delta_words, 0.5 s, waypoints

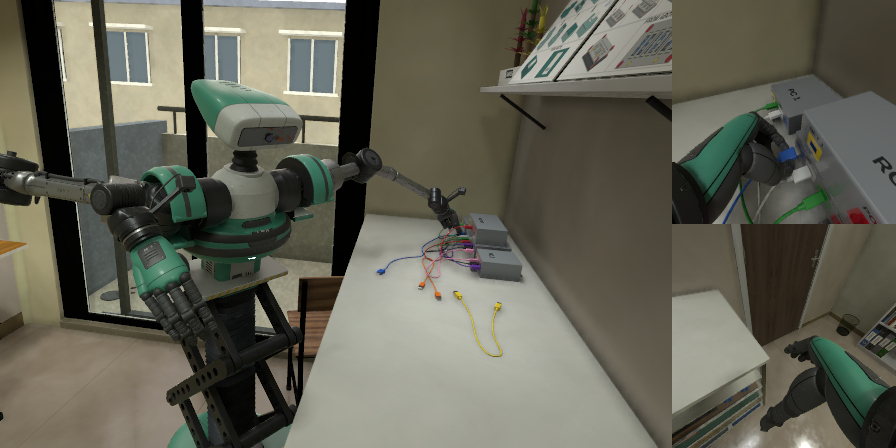R -198 353 649, 42 88 21, 44 1 -90, 96, tips 15 -12 123, 21 106 124, 4 106 125, -13 107 122, -28 104 102. L 532 530 1725, 54 83 -11, -21 1 -98, 5, tips 14 -33 124, 15 -62 125, 7 -44 63, -10 -43 57, -21 -42 52. Base. Camera 568, 2 29 96, 100 -5 0

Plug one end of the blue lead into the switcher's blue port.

R right 1 L right 3 down 2 near 3 tipnear 3 close 5t504483495i502515495m500500501r500500500l500500499 B500500500
